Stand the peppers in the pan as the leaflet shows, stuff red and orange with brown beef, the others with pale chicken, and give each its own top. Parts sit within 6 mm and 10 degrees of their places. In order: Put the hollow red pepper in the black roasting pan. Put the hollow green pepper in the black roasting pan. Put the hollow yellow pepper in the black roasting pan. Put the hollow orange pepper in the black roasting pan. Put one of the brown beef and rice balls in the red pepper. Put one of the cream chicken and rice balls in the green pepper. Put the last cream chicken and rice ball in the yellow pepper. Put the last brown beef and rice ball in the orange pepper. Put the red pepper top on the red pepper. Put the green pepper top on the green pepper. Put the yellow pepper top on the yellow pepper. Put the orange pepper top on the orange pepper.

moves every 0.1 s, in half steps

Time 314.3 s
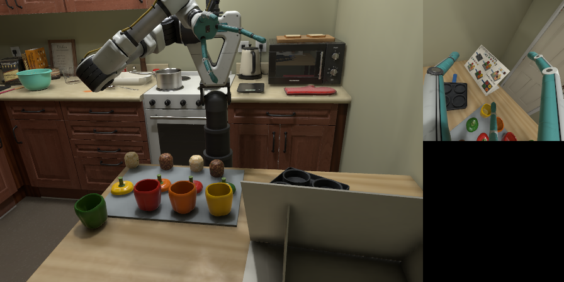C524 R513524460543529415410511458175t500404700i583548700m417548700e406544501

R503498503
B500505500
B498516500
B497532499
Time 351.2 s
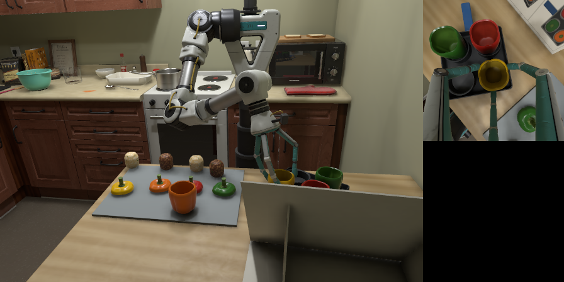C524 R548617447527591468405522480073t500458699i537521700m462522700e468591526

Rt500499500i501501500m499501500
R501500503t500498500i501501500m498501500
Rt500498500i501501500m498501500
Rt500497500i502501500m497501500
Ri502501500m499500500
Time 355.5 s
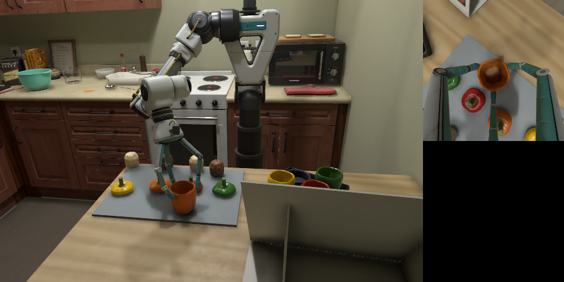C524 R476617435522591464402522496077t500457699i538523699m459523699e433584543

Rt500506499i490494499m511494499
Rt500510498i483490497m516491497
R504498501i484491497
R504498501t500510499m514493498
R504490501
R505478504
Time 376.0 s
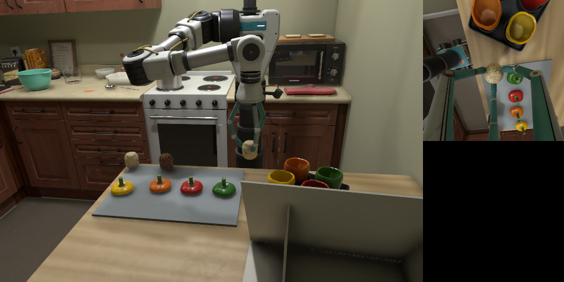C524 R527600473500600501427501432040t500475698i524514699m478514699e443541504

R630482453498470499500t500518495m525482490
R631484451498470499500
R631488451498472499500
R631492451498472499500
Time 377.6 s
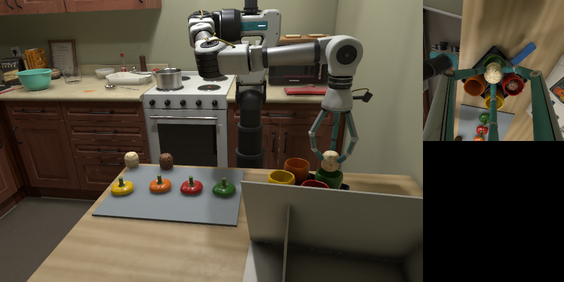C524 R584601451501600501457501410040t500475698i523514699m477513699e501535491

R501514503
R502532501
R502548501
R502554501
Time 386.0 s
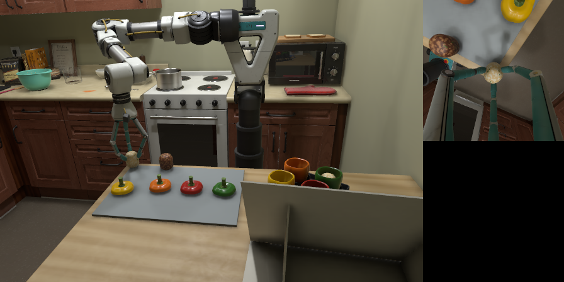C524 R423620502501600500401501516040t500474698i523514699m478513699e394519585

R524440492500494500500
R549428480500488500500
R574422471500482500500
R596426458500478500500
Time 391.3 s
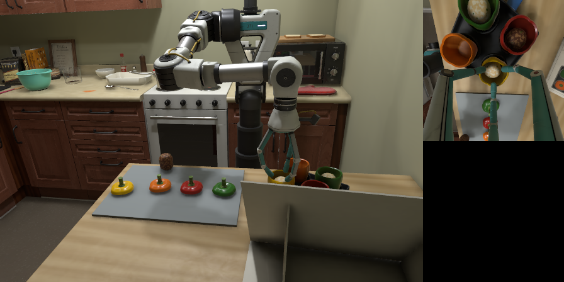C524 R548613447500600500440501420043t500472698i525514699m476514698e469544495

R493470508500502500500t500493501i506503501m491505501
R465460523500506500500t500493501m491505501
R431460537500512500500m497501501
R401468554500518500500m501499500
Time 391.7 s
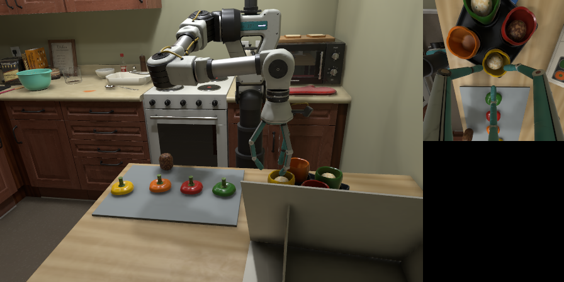C524 R541607451501600500437500422059t500465699i530517700m467519700e463543496

R387476563500524500500
R380484569502528501500e379498556
R380488569502530501500e383492561
R381490567502532501500
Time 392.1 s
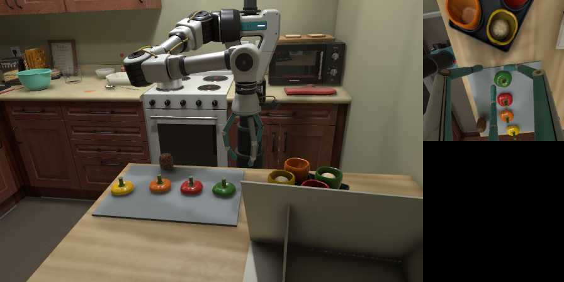C524 R521605461501600500426500433058t500465699i530517700m469518699e443542504

R381492567502534501500
R380496569502536501500
R380498569502536501500
R380498569501538503500
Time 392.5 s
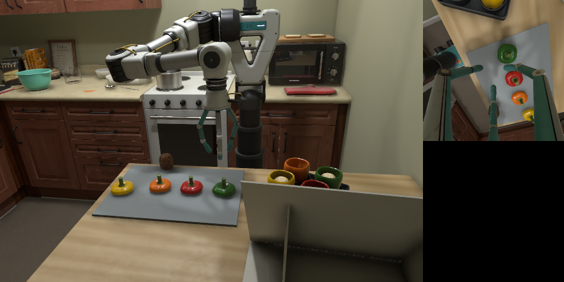C524 R501604472501600500414501450058t500465699i530517700m469518699e425542518

R380500569501536503500
R379500568501536503500
R379502568502534501500
R379502568502532501500
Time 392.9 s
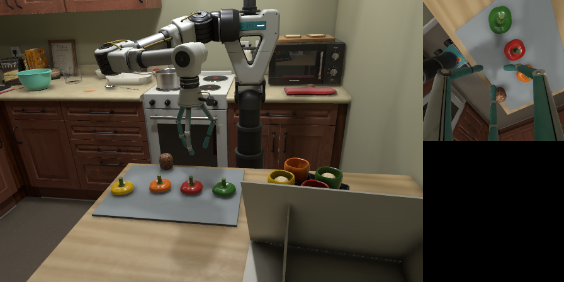C524 R480605483501600500405501468058t500465699i530517700m469518699e409539537

R381504567502530501500
R386506565502526501500
R395508560502522501500
R416506549502516501500
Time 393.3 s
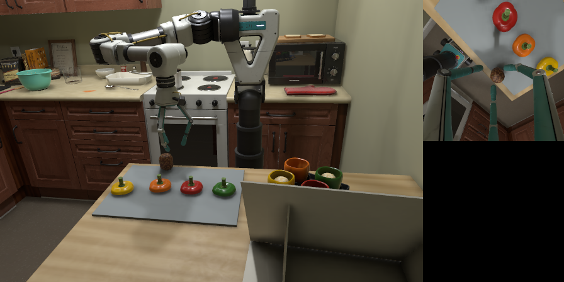C524 R461606493501600500401501483058t500465699i530517700m469518699e399532557

R439504536
R468502522499504502500
R487500510499502502500
hold
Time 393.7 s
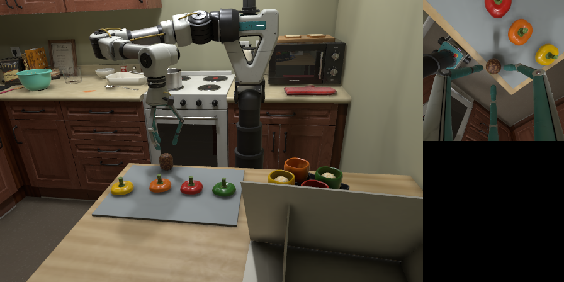C524 R455607497500600500401500486058t500465699i530517700m469518699e396528566

hold
hold
R502508501
R504520501
R504540501
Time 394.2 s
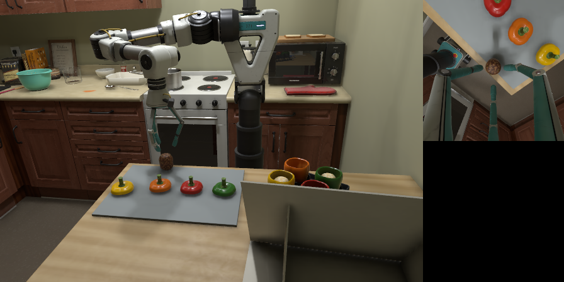C524 R455609497500600500401500486058t500465699i530517700m469518699e396529566

R504552501
R504554501
R503548503t500502500i498499500m502499500
R503538503t500503500i496498499m504498499
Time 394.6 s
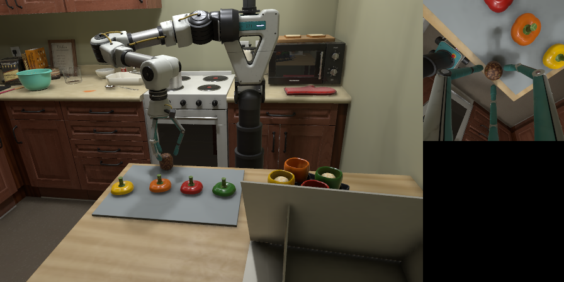C524 R455618497500600501401500486056t500466699i529517700m470517699e397531565

R501528503t500510498i487492497m513493497
Rt500501500i498499500m502499500
Ri503502501m498501501
Ri507504502m495503502
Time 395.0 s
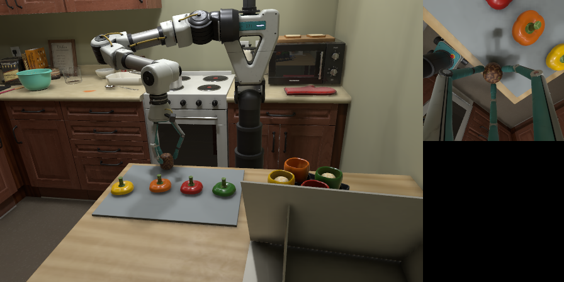C524 R455621497500600500401500486048t500468699i525515699m474515699e397533565

Rt500502501i498499501m501499501
R504498501t500504500m504498500
Rt500505500i495497500m505497500
Rt500499500i495497500m501500500
Rt500505499i492495498m507496498
Rt500514496i482490494m518490494
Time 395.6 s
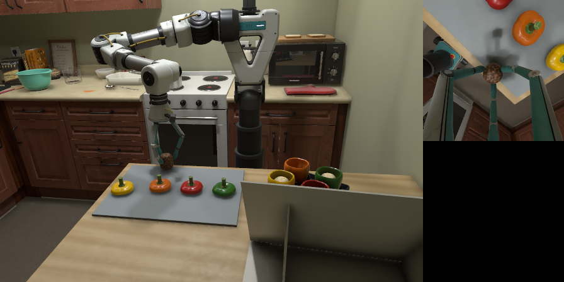C524 R455621497500600500401500486044t500471699i523513700m475514699e397533565

Rt500523493i474485489m527484490
Rt500522493i473484489m528483489
Rt500521494
hold
Rm527484490
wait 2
R503488503e495484507
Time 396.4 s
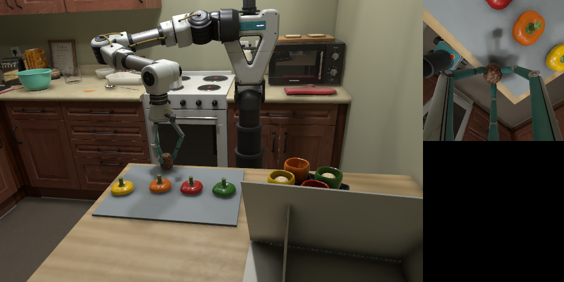C524 R455621497500600500401500486040t500474698i521513699m477514699e397533565

R506476502
R520462497500496500500
R540454490500494500500
R572450481500488500500
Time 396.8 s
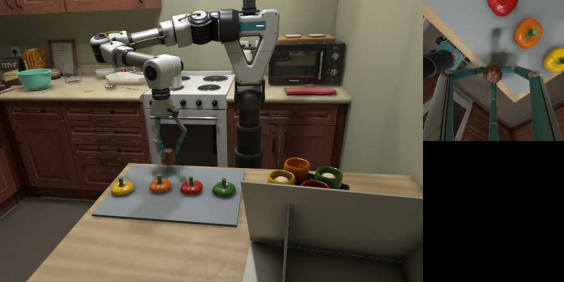C524 R458615496500600500401500484039t500474698i521513699m477514699e397531563

R595448473500482500500
R613448469500476500500
R620450468500472500500
R625454467500470500500
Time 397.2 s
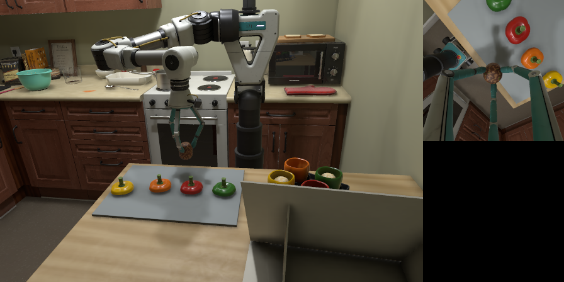C524 R476607491500600500404500471039t500474698i521513699m477514699e403536548

R625458467500468500500
R626460468501466498500e569516392
R627462466501464498500e574508394
R627464466500464500500e582504395
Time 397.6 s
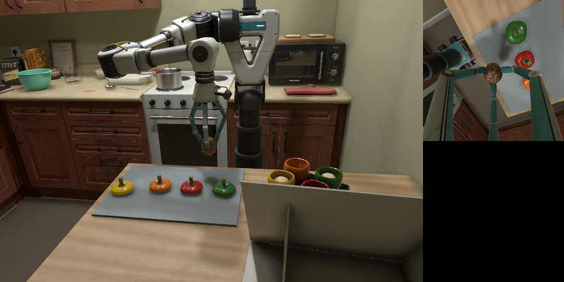C524 R497601485501600501412501453039t500474698i521513699m477514699e415540529

R627468466498462499500e588502402
R629472467498462499500
R628476469498462499500
R629478467498464499500e601482417
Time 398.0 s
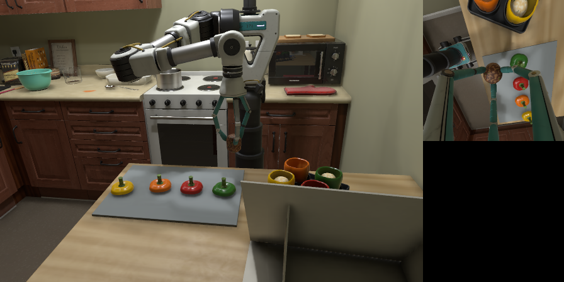C524 R518597479500600500424500435039t500474698i521513699m477514699e431540512

R631482468500464500500e602466422
R630486465498466499500e605466430
R629492467498466499500e610478438
R629500467499468497500e613492448
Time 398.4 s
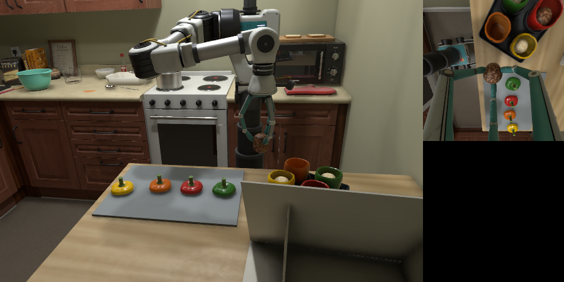C524 R539596473500600500439500421039t500474698i521513699m477514699e450535499

R629508467499470497500
R622516469499476497500
R612524473498480499500
R588524479498486499500t500519495i473485489m526483490
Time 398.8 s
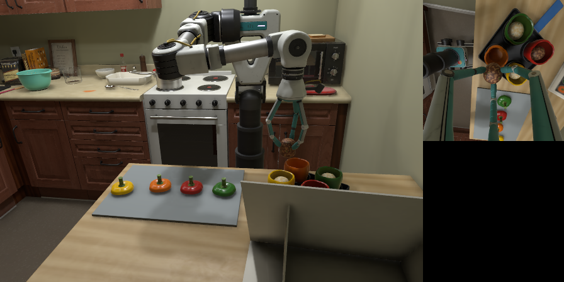C524 R559599468500600501450501413039t500474698i521513699m477514699e469536493

R562522486498490499500
R533512492498494499500
hold
R506498502
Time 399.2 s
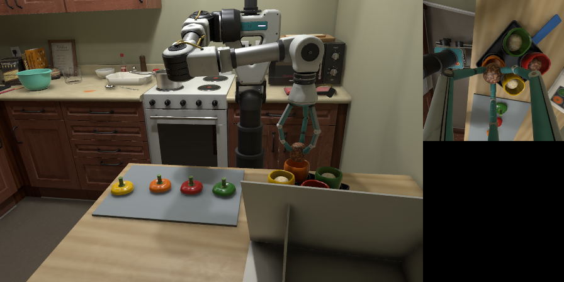C524 R565601466500600500454501411039t500473698i521513699m477513699e476537491

hold
Ri475484490m527484490
hold
R502506501
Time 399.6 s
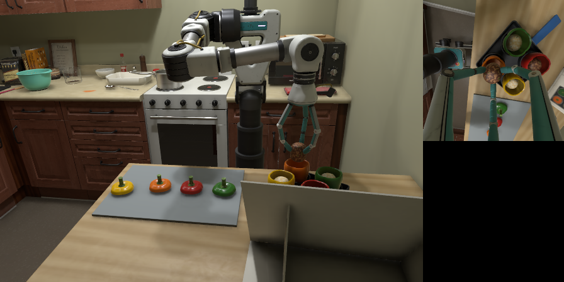C524 R565601466501600500454500411039t500473698i521513699m477513699e476537491

R502522501
R503540499
R503552499
R503552499
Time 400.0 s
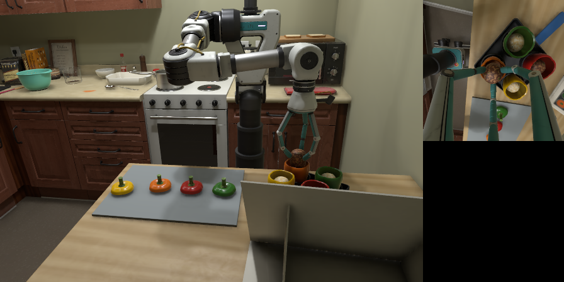C524 R565606466501600500453501411039t500473698i521513699m477513699e476540492

R502542501
R501528503t500510498i487492496m514492496
R503516503t500499500i500500501m500500501
Ri501500500m499500500
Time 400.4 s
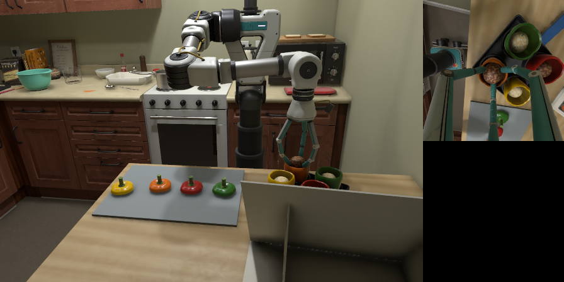C524 R565613466501600500454500411042t500472698i522513700m476514700e477543493

Rt500499500i501500500m499500500
hold
Rt500501500i501501500
hold
Ri502502500
R501496503t500500501i499499500m502500500
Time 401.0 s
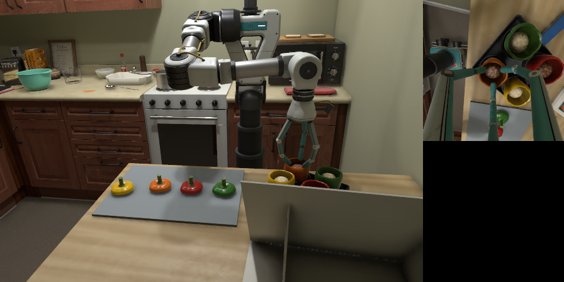C524 R565613466501600500454500411041t500473698i522513699m475514699e477543493

R499484502500502500500t500502501i497498500m504498500
R491470501500506500500t500503501i497498501e486478497
R468462500496516499500t500504500i497498500m504498500e458480503
R442464501491528494500t500504500i498499500m504498500e427486512
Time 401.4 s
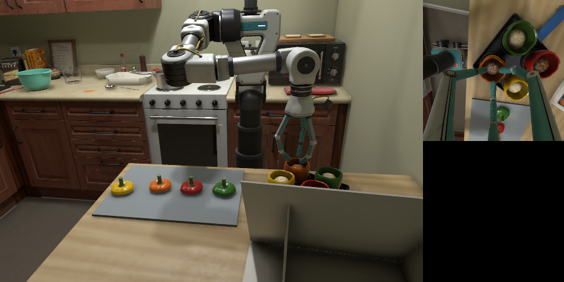C524 R562609465501600499449500414033t500477699i518511699m480511699e475541493

R422474502488538491500t500505499i494496498m506497499
R416480501487542490500t500513496i483490494m516491495
R419488503487544490500t500501500i498499500m502499500
R426492503488546491500t500497502i506504503m495503502
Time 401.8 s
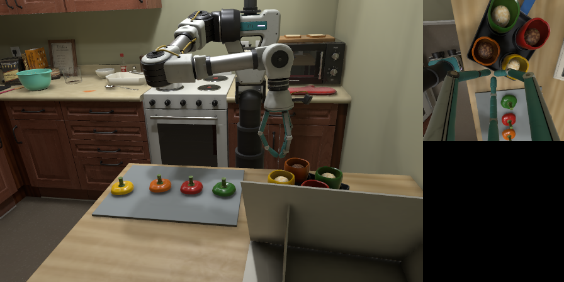C524 R548606465506599491430497429015t500483698i510506697m489506697e459542497

R433494501488546491500
R435494500487546490500
R439496502487546490500
R441498503486546492500
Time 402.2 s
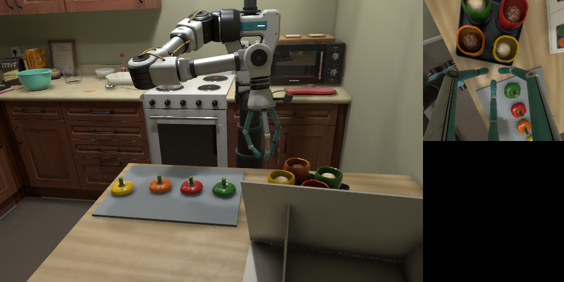C524 R537605464508598481414498450028t500480700i517510700m482510699e446545503

R443500503487546490500
R444500501486546492500e445512541
R444500501487546490500e447510541
R445500502487546490500
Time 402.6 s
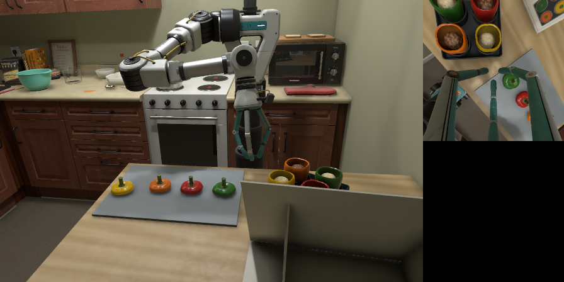C524 R529605463507596473404499471028t500480700i517510700m482510699e437547510

R447500503487546490500
R449500504487544490500e469554550
R450500502486544492500e491606565
R448502501486546492500e513646581
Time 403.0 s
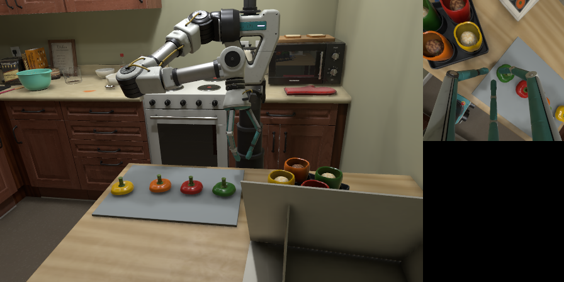C524 R519605463505593463400505499028t500480700i517510700m482510699e432555518

R444504501486546492500e531656590
R442504501486548492500e539642591
R441504503486548492500e545626589
R439504502486548492500e549608584
